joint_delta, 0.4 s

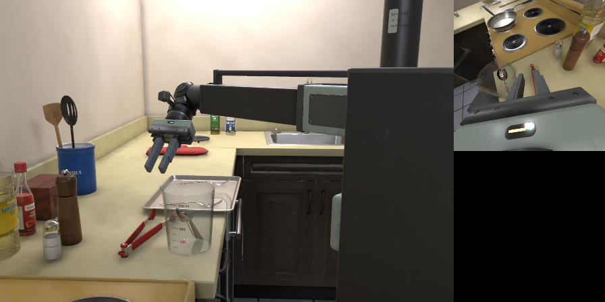R joints -89 311 48 -113 -110, -112 734 176, -69 -38 -62, -48 87 0, 26. Torso joints 745. Camera -654 -128 410, 66 73 -19, 74 -67 0

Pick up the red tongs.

R500500501500501500 T456
